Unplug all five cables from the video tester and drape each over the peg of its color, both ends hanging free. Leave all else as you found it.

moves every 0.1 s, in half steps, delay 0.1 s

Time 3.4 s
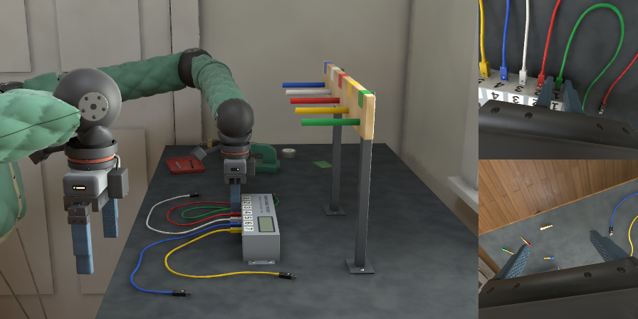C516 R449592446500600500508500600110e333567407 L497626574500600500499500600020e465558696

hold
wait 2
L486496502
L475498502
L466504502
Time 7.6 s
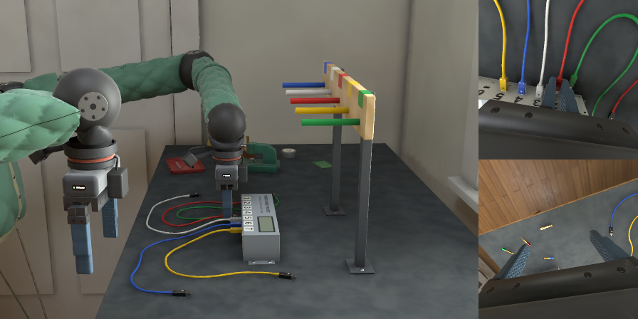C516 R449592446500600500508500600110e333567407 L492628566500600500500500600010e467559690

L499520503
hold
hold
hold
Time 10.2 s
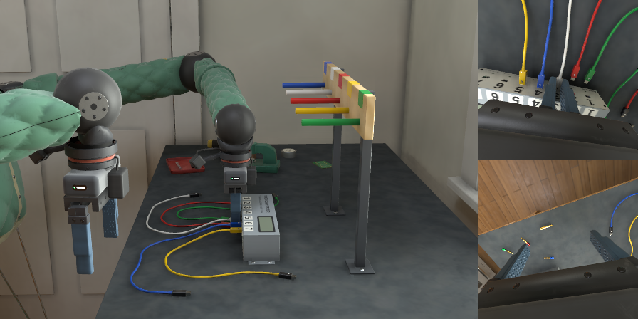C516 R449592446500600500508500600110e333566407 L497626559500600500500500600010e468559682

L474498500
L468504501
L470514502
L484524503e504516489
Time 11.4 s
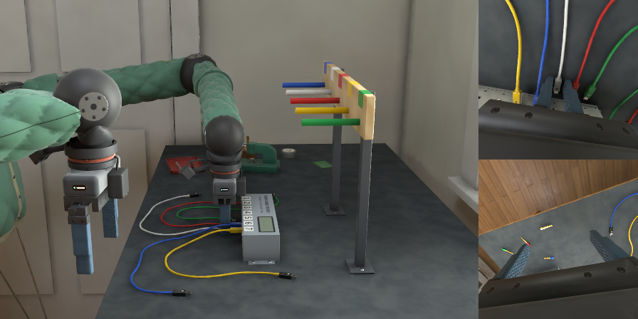C516 R449592446500600500508500600110e333566407 L491632559500600500500500600020e468561682

L501446497
L507450490
L517462475
L526480465
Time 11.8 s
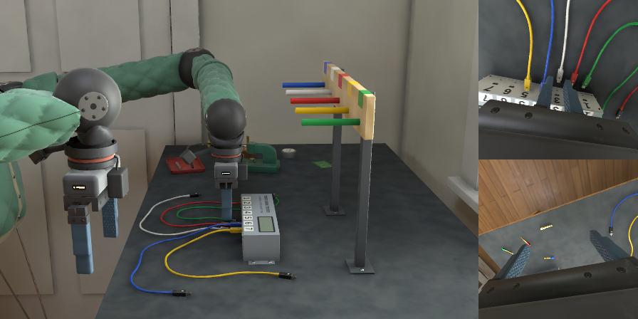C516 R449592446500600500508500600110e333566407 L493622557500600500500500600020e468557682

L521500469
L512512484
L504520494
L498522501
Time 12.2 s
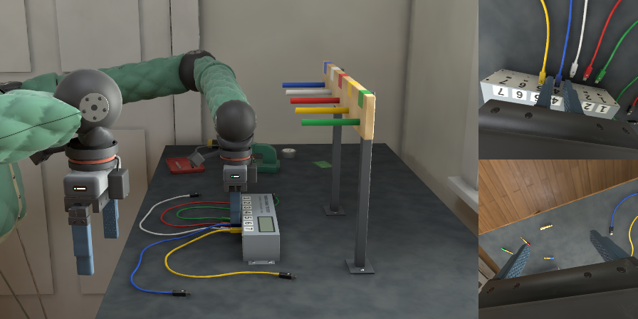C516 R449592445500600500508500600110e333566407 L497623551500600500500500600020e469557675

L497516503
hold
hold
L498496501500500500480
hold
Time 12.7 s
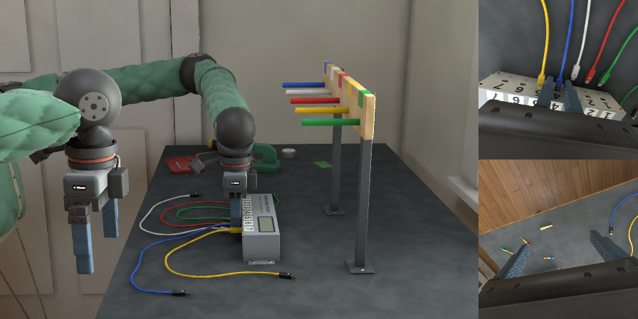C516 R449592446500600500508500600110e333566407 L497626551500600500500500600020e469559675

hold
hold
hold
hold
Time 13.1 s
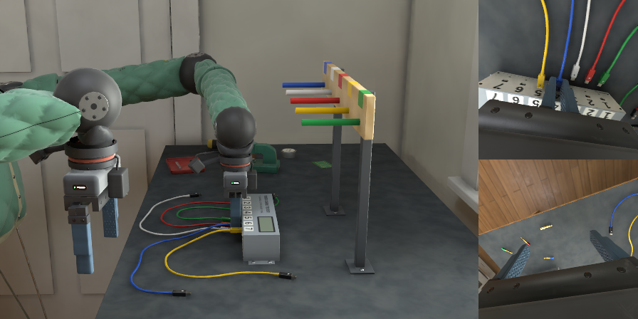C516 R449592446500600500508500600110e333566407 L497626551500600500500500600010e469559675

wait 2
L486496502
L474498500
L468504501
L472514501
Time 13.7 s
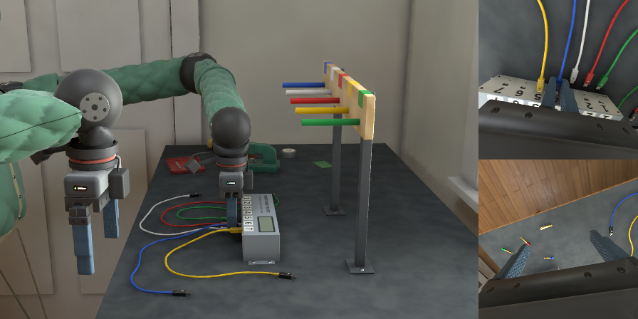C516 R449592446500600500508500600110e333566407 L494626551500600500500500600010e469559675

L484524503e503514488
L495530502500500500510
L498518501
hold
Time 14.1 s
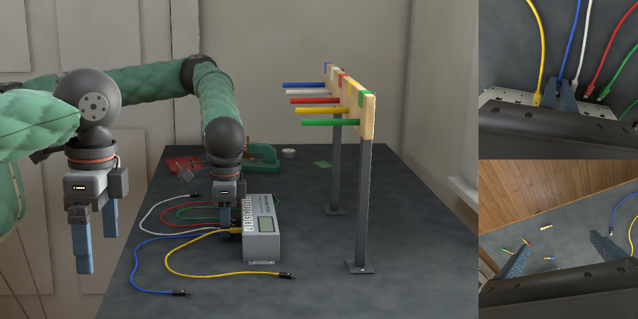C516 R449592446500600500508500600110e333566407 L491632551500600501500499600012e469560675

hold
hold
hold
L499478503
L500458500
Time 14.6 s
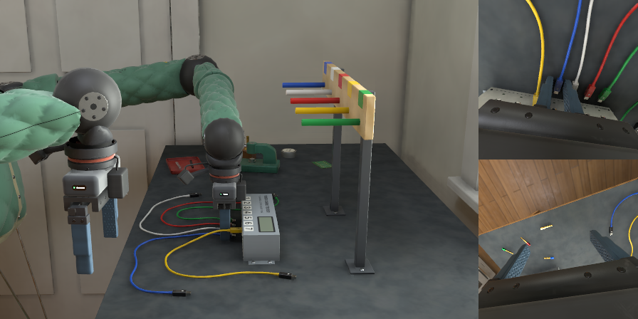C516 R449592446500600500508500600110e333566407 L491632551500600500500500600020e469561675

L501448497
L505450491
L518464477
L526482465
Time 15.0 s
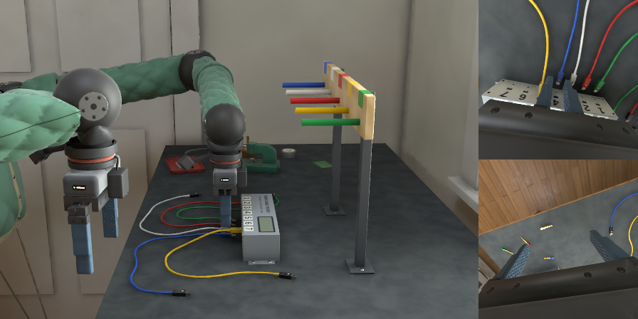C516 R449592446500600500508500600110e333566407 L492623550500600500500500600020e469557674

L521500469
L512512484
L505520496
L500522500
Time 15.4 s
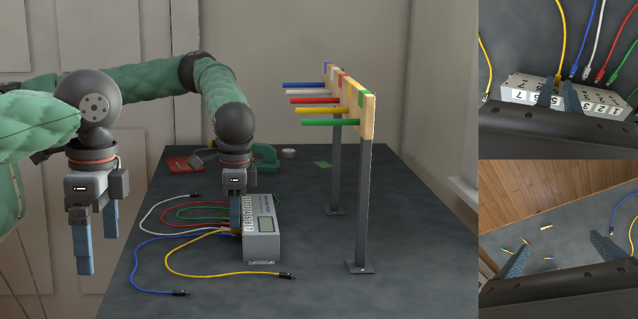C516 R449592445500600500508500600110e333566407 L497623544500600501500499600020e469557668

L498514501
hold
hold
L499498503500500500480
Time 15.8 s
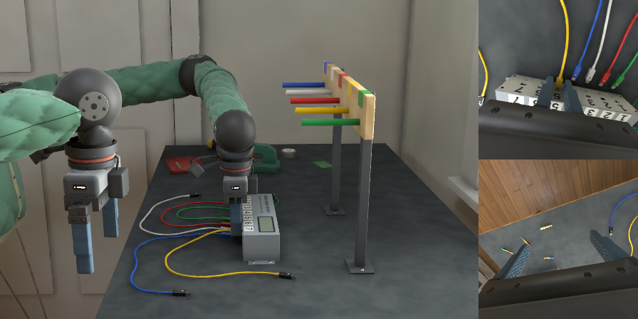C516 R449592446500600500508500600110e333566407 L497626544500600500500500600020e470559667

hold
hold
L498496501
hold
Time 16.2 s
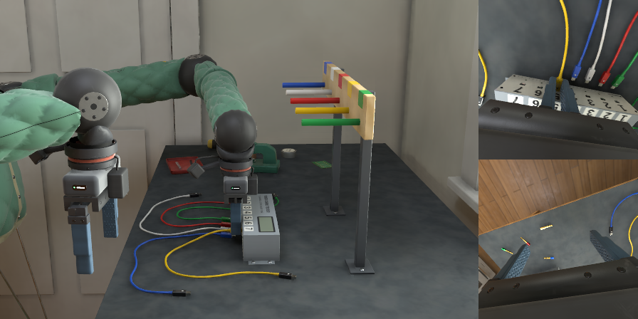C516 R449592446500600500508500600110e333566407 L497626544500600501500499600010e470559667

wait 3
L485496500
L474498500
L466504502498500501500
L470514500
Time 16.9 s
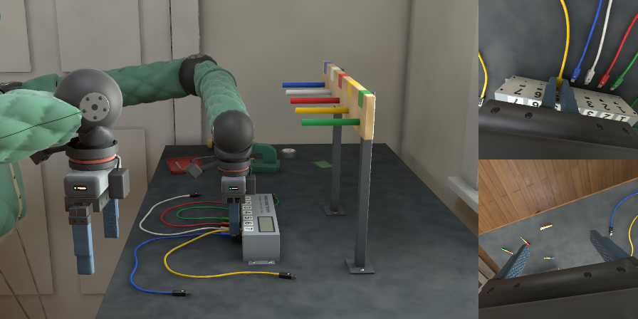C516 R449592446500600500508500600110e333566407 L496626544500600501499499600010e470559668

L486524502e502514490
L495528502500500500510e504516483
L499518503
L498504501
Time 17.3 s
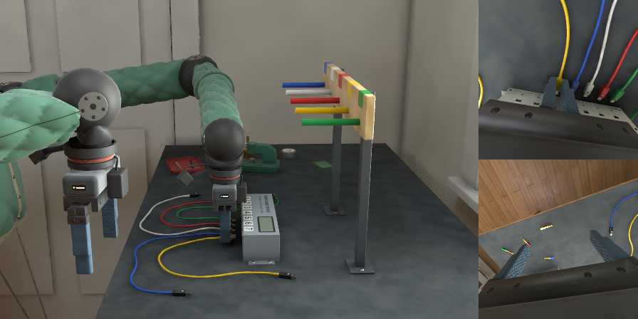C516 R449592445500600500508500600110e333566407 L492631544500600500499500600010e470561668

hold
hold
hold
hold
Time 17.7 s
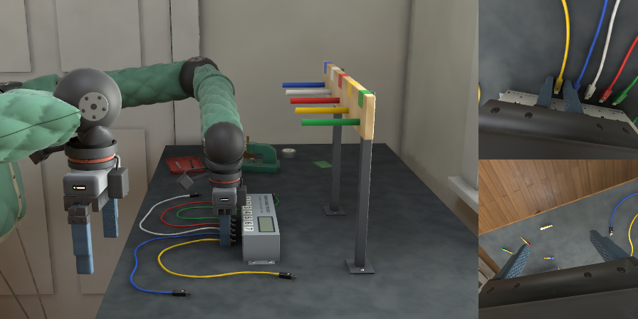C516 R449592446500600500508500600110e333566407 L492632544500600500499500600020e470561668

L492472501
L480452504500502500500
L454456516
L433476531500502500500
